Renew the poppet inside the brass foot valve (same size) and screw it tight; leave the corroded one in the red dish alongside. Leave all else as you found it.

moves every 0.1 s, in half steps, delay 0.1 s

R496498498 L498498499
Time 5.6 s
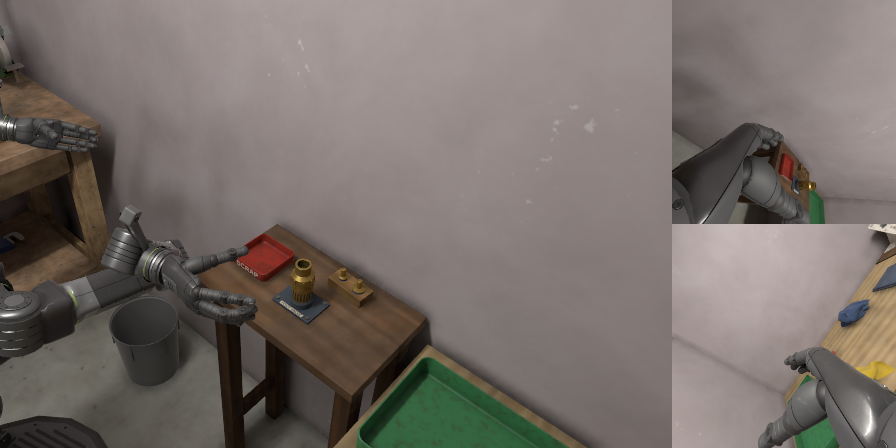C539 R478668420598495521521507402096t515488623i521606624m504606625r487607622l472604602e426729486 L358690553589493456457458420096t515512623i521394624m504394625r487393622l472396602e267752546

R497494497e494492504 L497494497
R495484496e483474512 L495482496e497484497
R496470494503500499500e471456515 L496468494503500499500e494470493
R494458493e463444514 L495456496e492456488
R495450496e459438512 L495448496e493446486
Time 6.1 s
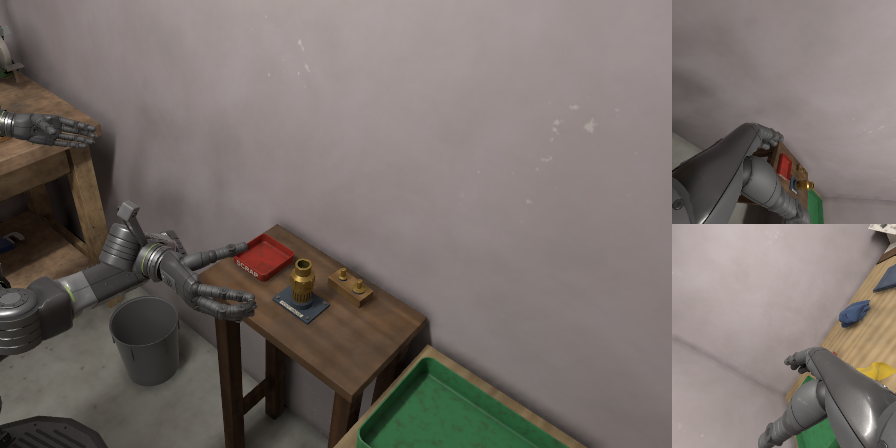C539 R478664419598494521521507403096t515488623i521606624m504606625r487607622l472604602e423724488 L358685553589493456457459420096t515512623i521394624m504394625r487393622l472396602e266748546

R497442497e460432510 L496440498e494440489
R498444499e464436507 L498444499e497442488
R498446499e467440505 L500448500e497446488
R499454502e468450503 L498456499e496452485
R498456499e471452502 L498456499e493454486
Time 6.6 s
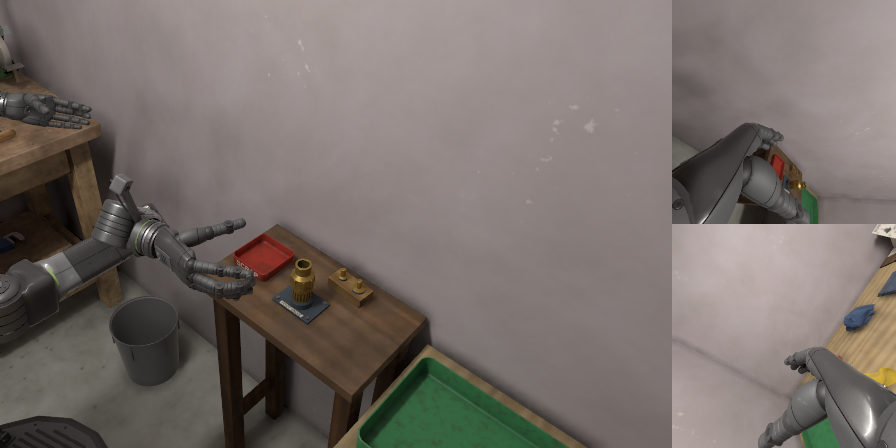C539 R478651418598494521521507403096t515488623i521606624m504606625r487607622l472604602e414707489 L358672552589493456457459420096t515512623i521394624m504394625r487393622l472396602e265734543

R498454499e473452501 L498456499e495452487
R498452499e473448501 L498454499e496452489
R500454500e475450502 L498456499e498454490
R499456502e478450501 L500456500e498454490
R498454499e478450501 L500454500e498452490
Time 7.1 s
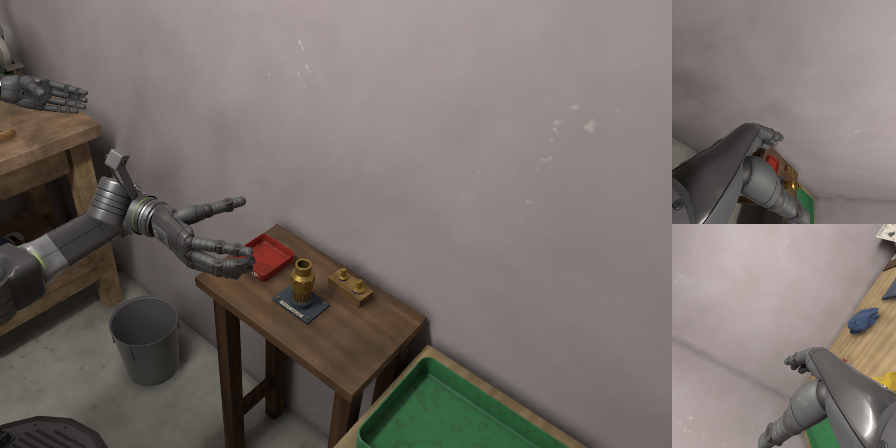C539 R478640419598494521521507403096t515488623i521606624m504606625r487607622l472604602e407694490 L357661553589493456457459420096t515512623i521394624m504394625r487393622l472396602e264722540

R498454499e478448501 L498456499e498454490
R498454499e479448502 L498456499e497454492
R498458499e479450502 L498458499e499456493
R498458499498500499500e479450502 L498458499e499456493
R500458500e479448502 L498458499498500499500e499458493
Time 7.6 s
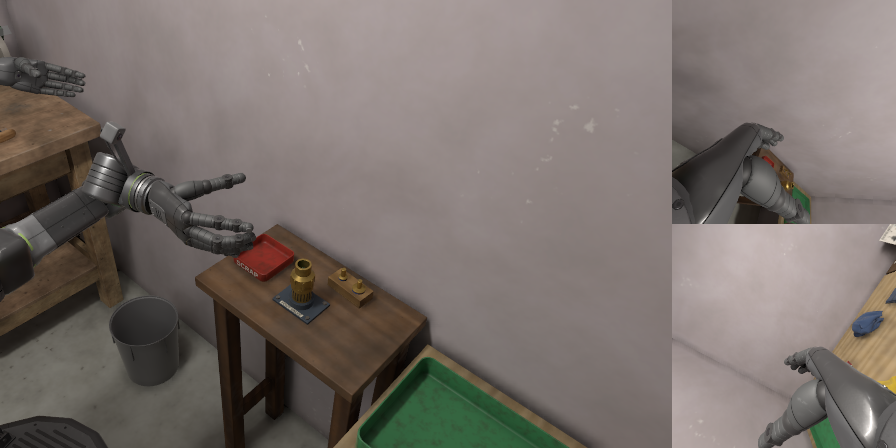C539 R478629419598494521521507403096t515488623i521606624m504606625r487607622l472604602e402681490 L358650553589493456457458420096t515512623i521394624m504394625r487393622l472396602e264710537

R500464500e480452504 L498464499e497462492
R498476499e480462504 L498478499e497474492
Re488478501
R498496499 L498496499
R498498499
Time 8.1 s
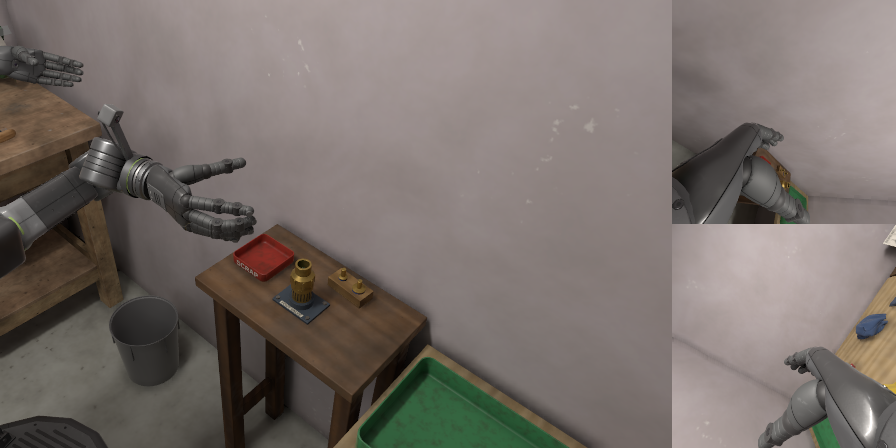C539 R478623420598494521521506403096t515488623i521606624m504606625r487607622l472604602e397671491 L358645553589493456457458420096t515512623i521394624m504394625r487393622l472396602e263703535

hold
hold
hold
B501498499
B502492497
B504484494
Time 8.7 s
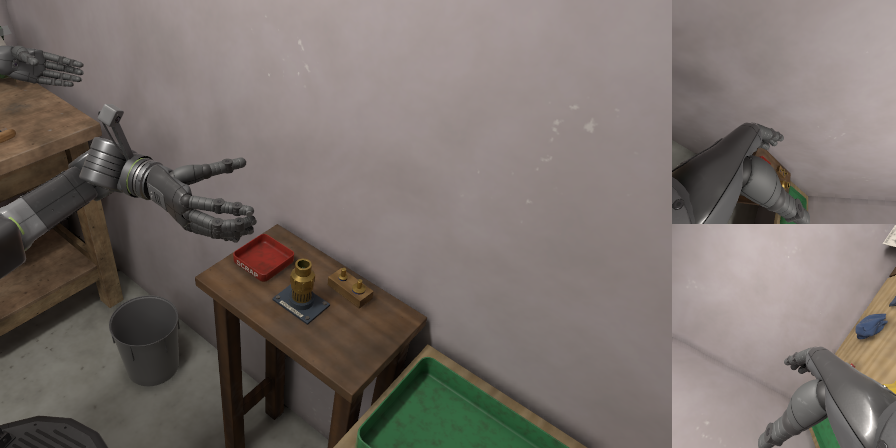C539 R478623420598494521521506402096t515488623i521606624m504606625r487607622l472604602e397671491 L358644553589493456457458420096t515512623i521394624m504394625r487393622l472396602e263703536

B507475491
B510466487
B512458484
B513451482
B514446480
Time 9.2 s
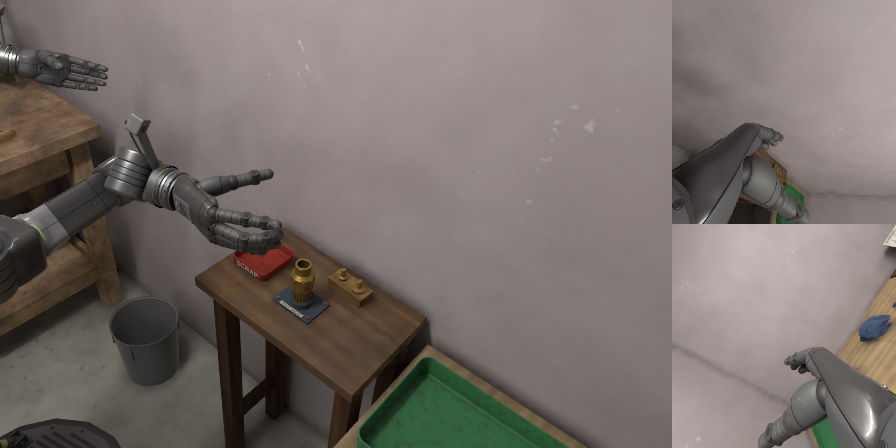C539 R491623411598494517517506402096t515488623i521606624m504606625r487607622l472604602e414671485 L376644549588493452454458422096t515512623i521394624m504394625r487393622l472396602e282702535

B515441478
B516437476
B517434475
B518433474
L501498496 B518432474
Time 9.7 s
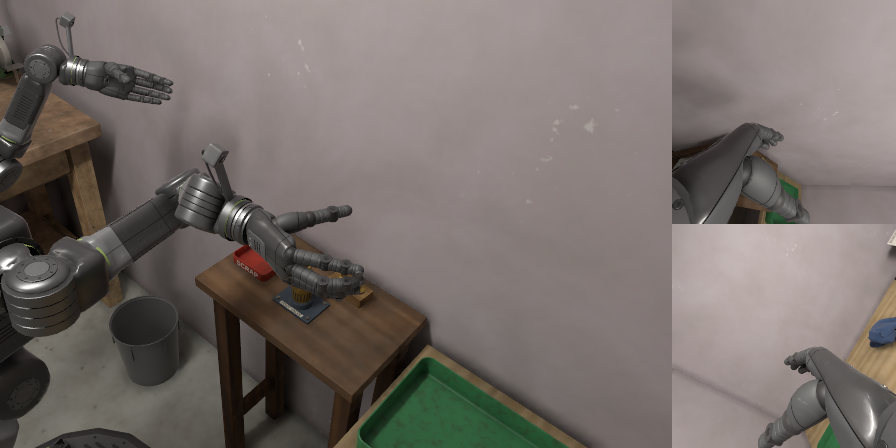C539 R520623391599494509510506401096t515488623i521606624m504606625r487607622l472604602e448670471 L416644538584493446448458426096t515512623i521394624m504394625r487393622l472396602e320703531

B517434476
B517436477
B516440477
R494496499500500500500 B514445479
B513451481
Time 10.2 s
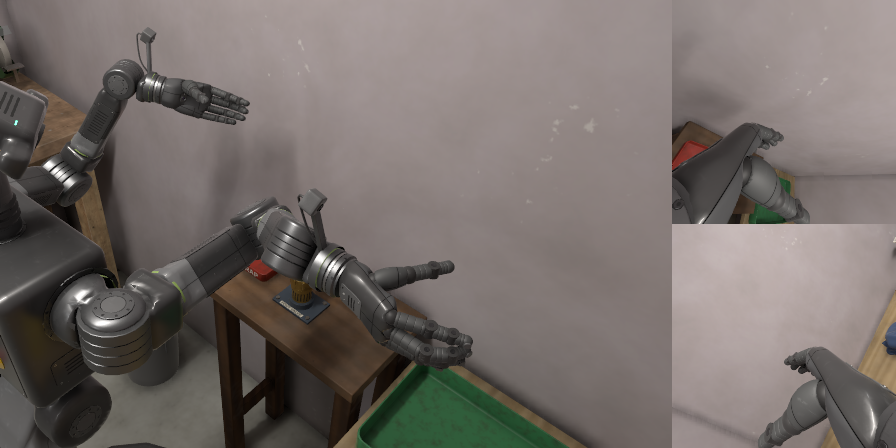C539 R550623366600494501501507400096t515488623i521606624m504606625r487607622l472604602e485670453 L459644521579493438442458430096t515512623i521394624m504394625r487393622l472396602e362703524

L494498501500500500500 B512458484
B510466487
B507473490
B505482493
B502491497
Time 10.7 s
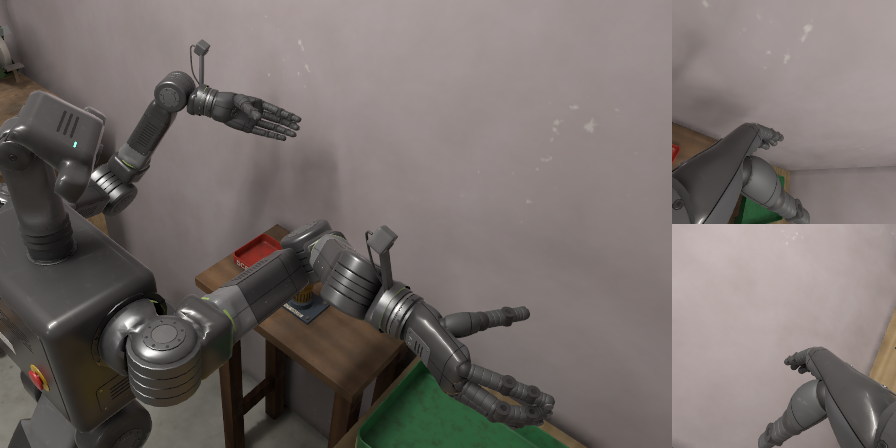C539 R567623350600495495496506400096t515488623i521606624m504606625r487607622l472604602e506670440 L485645510575493434438458434096t515512623i521394624m504394625r487393622l472396602e388703517

hold
hold
hold
L500498498
hold
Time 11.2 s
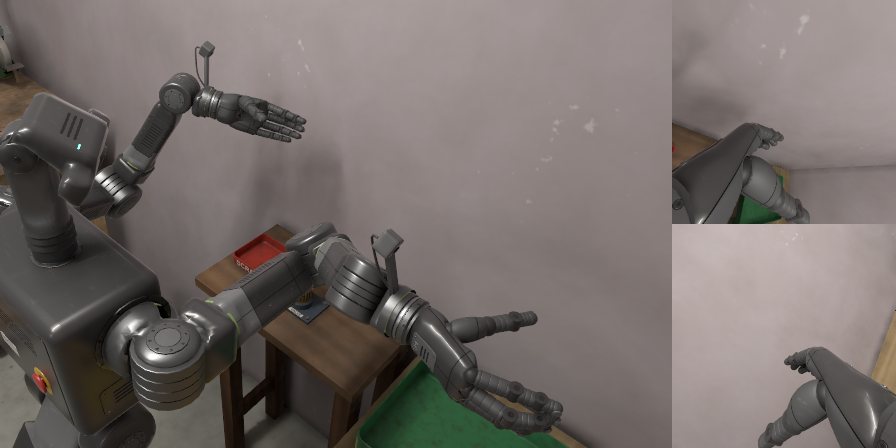C539 R568623348600494495495506400096t515488623i521606624m504606625r487607622l472604602e508670438 L486644509575493434438458434096t515512623i521394624m504394625r487393622l472396602e391703516

hold
hold
hold
hold
hold
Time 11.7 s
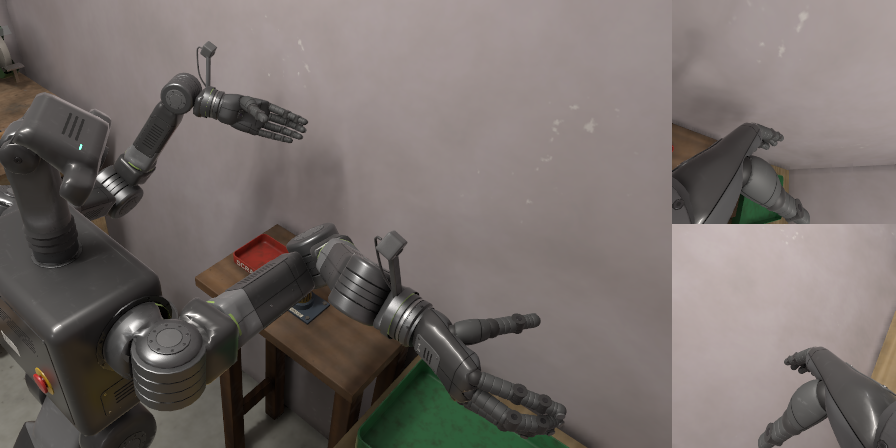C539 R569623348600495495495506400096t515488623i521606624m504606625r487607622l472604602e509670438 L487644508575493434438458434096t515512623i521394624m504394625r487393622l472396602e391702516

E504501
E524508
E555518
E588529
E607536
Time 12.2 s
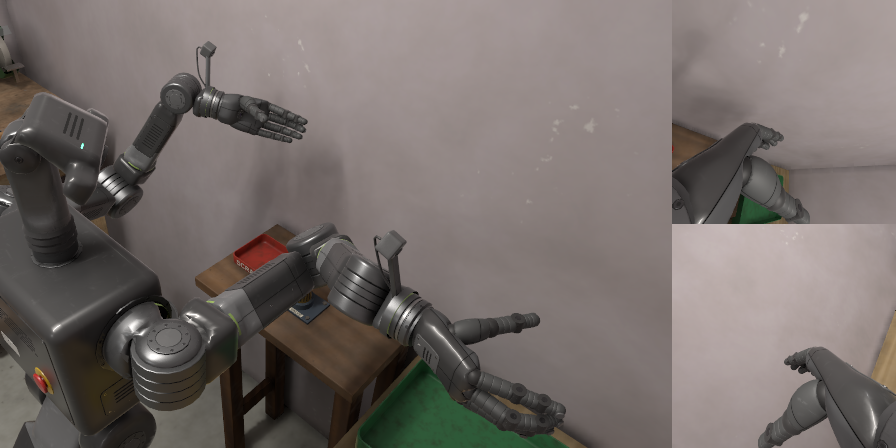C539 R569623348600494495495506400096t515488623i521606624m504606625r487607622l472604602e509670438 L487644508575493434438458434096t515512623i521394624m504394625r487393622l472396602e391702516

E607536
E585528
hold
hold
hold
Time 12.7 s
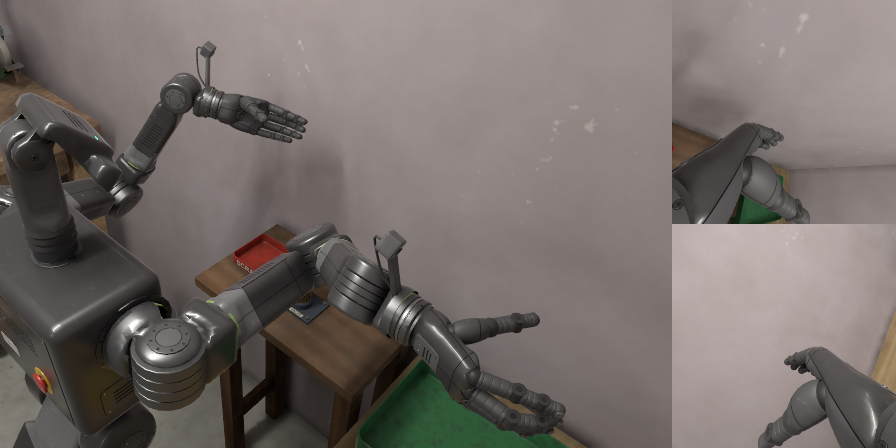C539 R568623348600494495495506400096t515488623i521606624m504606625r487607622l472604602e509670438 L487644508575493434438458434096t515512623i521394624m504394625r487393622l472396602e391702516

hold
hold
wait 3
Li499500500m500513500r500505501
Li496500500m500539491r500528499l501515506
Li495500500m501556468r501560478l505546502
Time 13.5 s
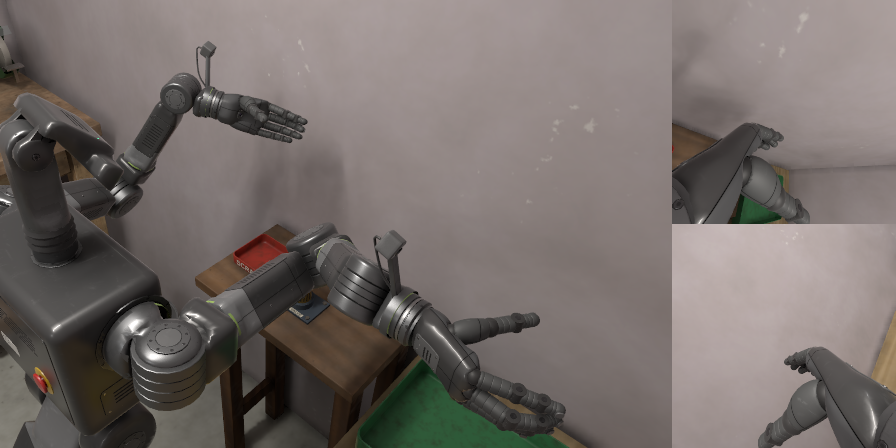C539 R568623348600494495495506400096t515488623i521606624m504606625r487607622l472604602e509670438 L487644508575493434438458434096t515512623i521394624m504402625r487396622l472396602e391702516

Li495500500m502546454r502559452l507563478
Lm502523460r504534447l506547454
Lm501506479r502508466l504519457
Ll500500479
Ll500499493
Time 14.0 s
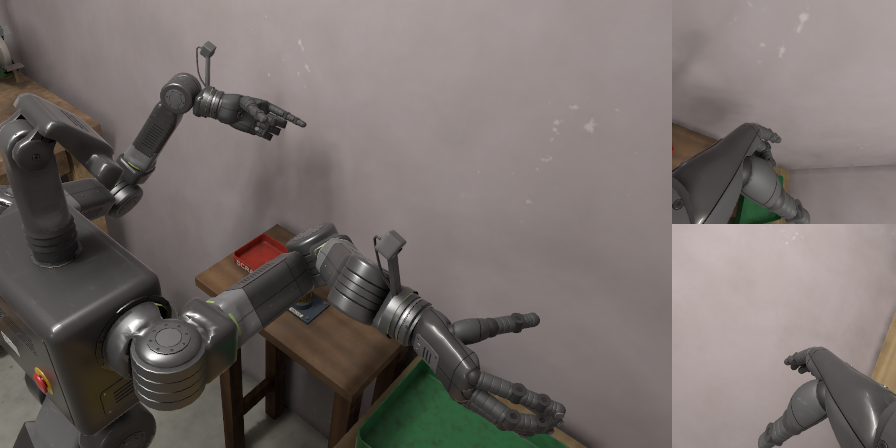C539 R568623348600494495495506400096t515488623i521606624m504606625r487607622l472604602e509670438 L487644508575493434438458434072t515512623i515395624m506456576r490460568l479462564e391702516

Lm500500499r500500499
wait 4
Ri501500500r500487501l500497502
Ri502500500m501500500r500460494l502476507
Rm502500500r502439468l506444494
Ri502500500m502500500r503449451l507439465
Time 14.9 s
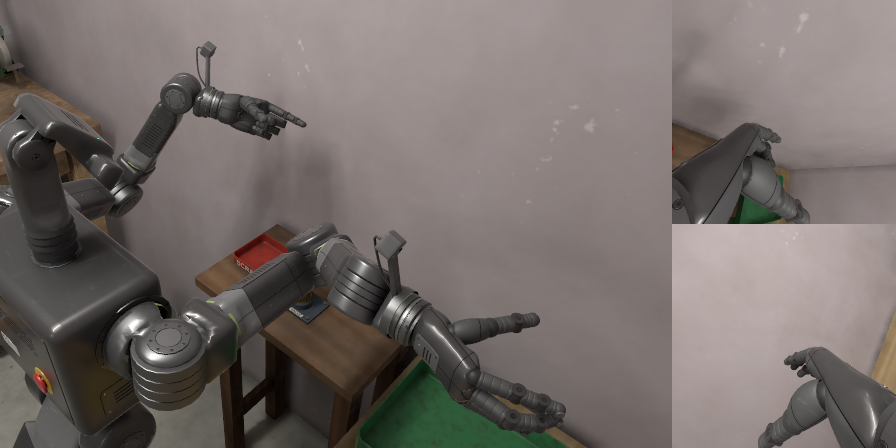C539 R568623348600494495495506400096t515488623i522605624m504606625r487590622l472598606e509670438 L487644508575493434438458434072t515512623i515395624m506456574r490460566l478461560e391702516

Rr502475453l504462454
Rr501495474l501490464
Rl500500488
Rr500500497l501500498
Rl501500498
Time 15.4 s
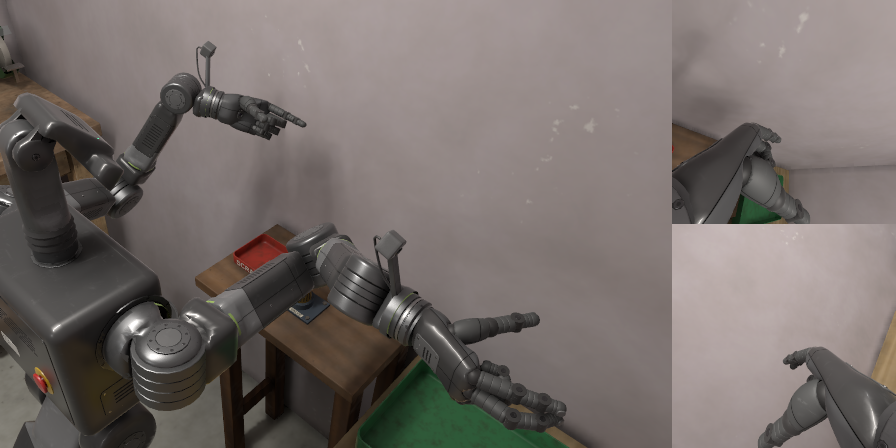C539 R568623348600494495495506400096t515488623i524605624m506606625r490540567l478538562e509670438 L487644508575493434438458434072t515512623i515395624m506456574r490460566l478461560e391702516

Rl501500498
hold
Rl500501499e504506496
Re523536478
Re542566454
Re551580436
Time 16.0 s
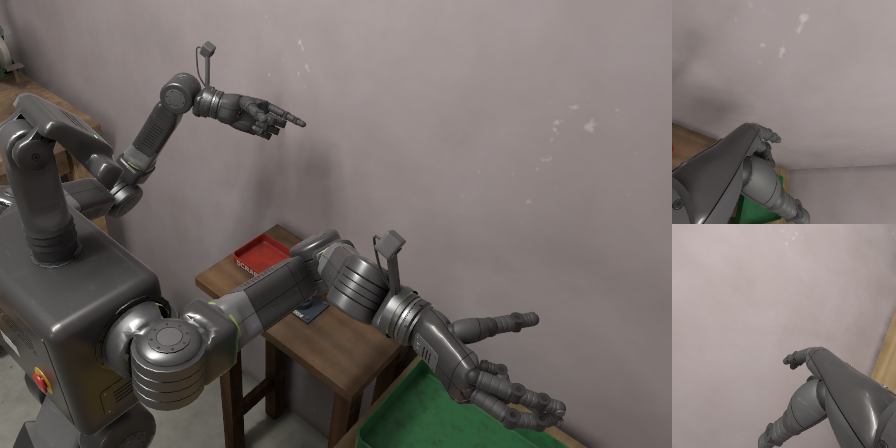C539 R568623348600494495495506400096t515488623i524605624m506606625r490540566l479539560e510673436 L487645508575493434438458434072t515512623i515395624m506456574r490460566l478461560e391702516

Re551576424
Re549572417
Re546566409
Re541558402
Re536550397
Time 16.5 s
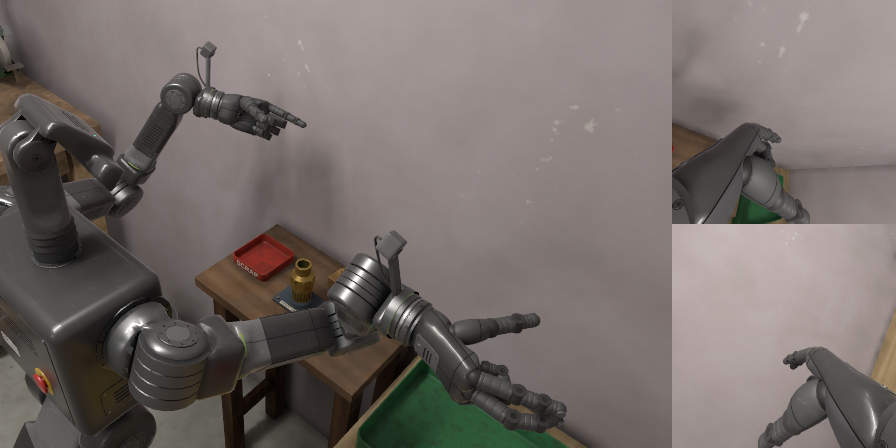C539 R569623348600494494495506400096t515488623i524605624m506606625r490540566l479539560e523692417 L487645508575493434438458434072t515512623i515395624m506456574r490460566l478461560e391703516

Re531542393
Re527534389
Re521524386
Re517516385
Re512508383
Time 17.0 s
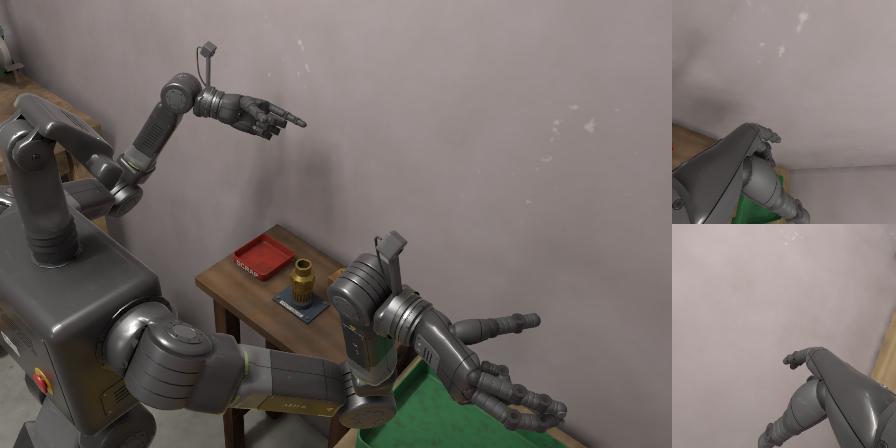C539 R569623348600494494495507400096t515488623i524605624m506606625r490540566l479539560e530702390 L487644508575493434438458434072t515512623i515395624m506456574r490460566l478461560e391702516

Re507500384
R496494502t500503501i500494501m500497500e503490397 Lt500497501i500508502
R495480509499496499500t500508501i500489501m500492500e506480449 Lt500492502i500514502
R492460523496492496500t500512501i500487501m500488500 Lt500489501i500516501
R489436541491486492500t500511500i500495500m500488500 Lt500488501i500512500
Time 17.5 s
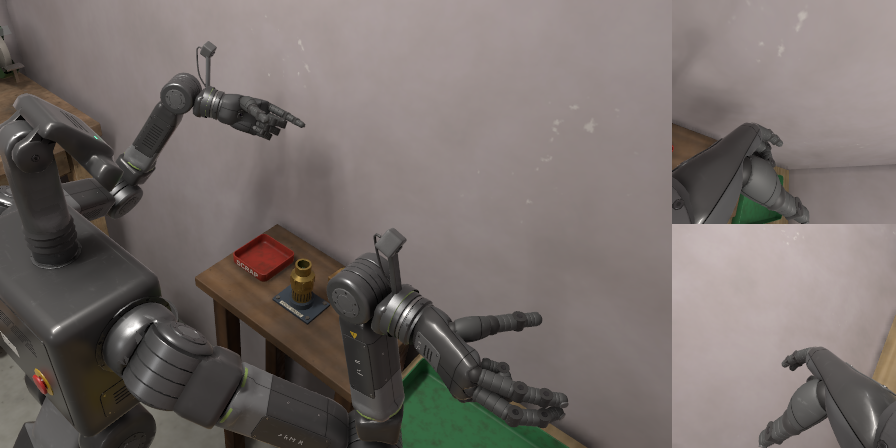C539 R569621349600494496496506400090t515493624i524597626m506601625r490540566l479539560e532701365 L487644508575493434438458434061t515507624i515406626m506456574r490460566l478461560e391702516

R487418556488484489500t500504500i500497500m500495500 Lt500490500i500510500
R480406566485482486500t500502500 Lt500490500i500512500
R472402575484480485500t500501500m500499500e522420523 Lt500490500i500512500
R465402582481478485500t500502500 Lt500490500i500512500
R459406585481480485500 Lt500491500i500505500
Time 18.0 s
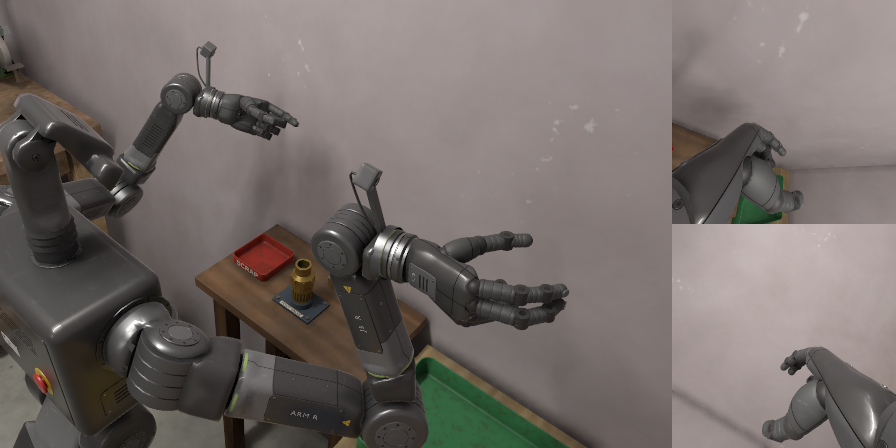C539 R564599365598484512511494401076t515501624i524592626m506593625r490540566l479539560e538684370 L487644508575493434438458434035t515491625i515424626m506456574r490460566l478461560e391702516

R455410589480480484500 Lt500491500i500506500
R451416597480480484500e501434558 Lt500491500
R449424600478478485500e498442555 Lt500498500i500502500
R445430601477480484500e492448558 Lt500492498i501510498m500500499r500500499l500500499
R442438604475480485500e487452561 Lt500497500i500501500m500501500r499500500e499498499
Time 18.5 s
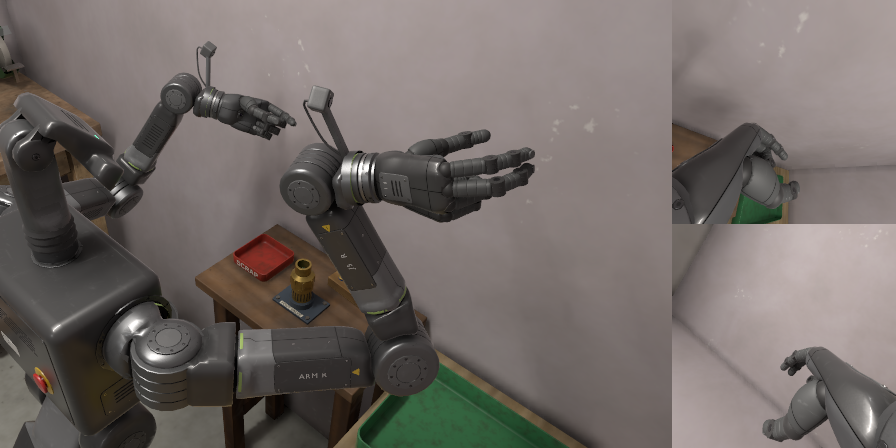C539 R553579390592477532526474407075t515502624i524592626m506592625r490540566l479539560e539666384 L487645508575493434438458434021t515480625i515431626m506456574r490460566l478461560e391702516

R439446607475480485500e484456559 Lt500496499i500504499m500501500r499500500
R439458610477480487500e481464559 Lt501490498i501508498m500500498r500500498l501499498
R438464611474480487500e478468559 Lt500499500i500497500m500499500r501500500l501500500
R438472611475478488500e477474558 Li499495501
R439484613474478490500e478484553
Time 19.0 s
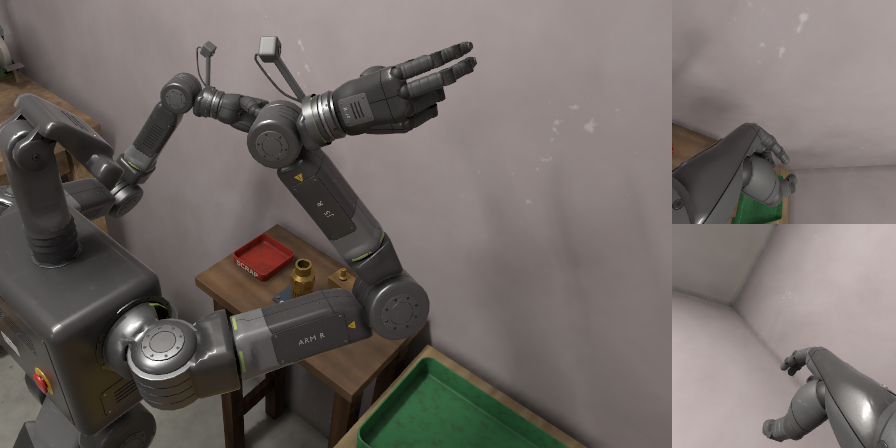C539 R538567419582476552536452420075t515502624i524592626m506592625r490540566l479539560e535655399 L487644508575493434438458434010t516472623i516436624m506456573r490460565l479461559e391702516

R439494616473480491500e477488552 Lm500500501l500500501
R441504617470480491500e476494549
R442514615470480494500e474500552
R445524613472480495500e476506546
R448534612470480497500e476510543
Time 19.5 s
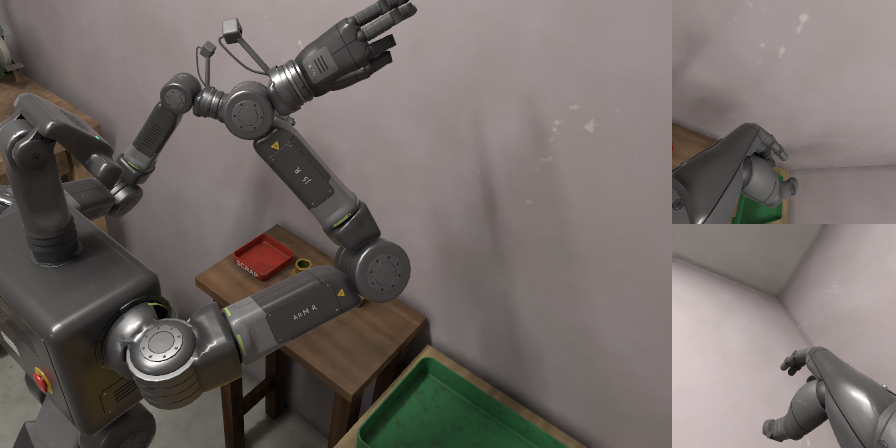C539 R523568449570486570545432442075t515502624i524592626m506592625r490540566l479539560e529652413 L487644508575493434438458434015t515475624i515432625m506456574r491460566l479461560e391702516

R449544611469480498500e476512541
R453554607467482500500
R457562602468482503500
R461572598466484504500
R464580592466484504500e481526529
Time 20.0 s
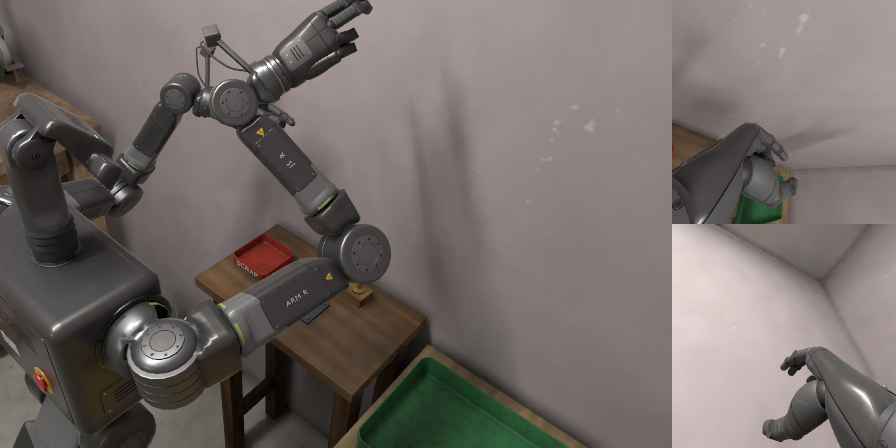C539 R511583478558507581552420471075t515502624i524592626m506592625r490540566l479539560e522655424 L487644508575493434438458434015t515475624i515432625m506456574r491460566l479461560e391702516

R468588585466486507500
R473594579466486510500
R479600570465488511500
R481608564464490513500e482540519 L499500499
R484614556464492516500e482538516 L493514502503494506500
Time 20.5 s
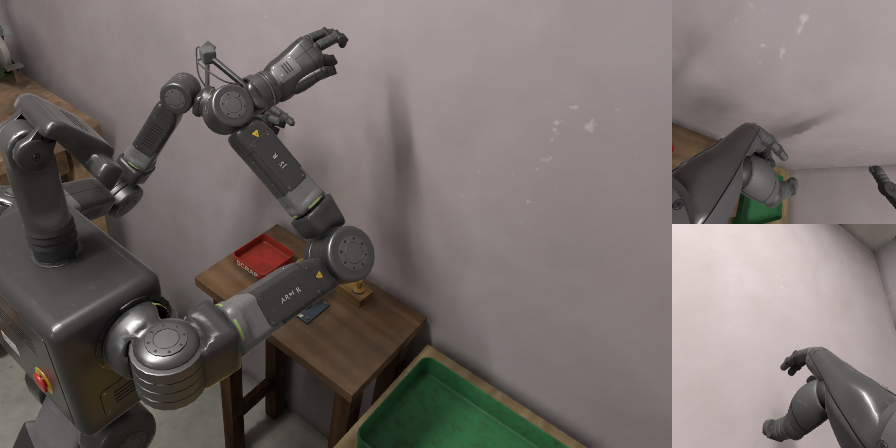C539 R504608499547536581560420502075t515502624i524592626m506592625r490540566l479539560e517664431 L487644508575493434438458434015t515475624i515432625m506456574r491460566l479461560e391703516

R489616547465496517500e486542512 L483530506508486512500
R492622539464496518500 L474554514514478521500
R495622528464498521500 L465568520518474528500
R498624517464502521500 L463580523521470530500
R499626510464504521500e489546500 L463584523522468532500
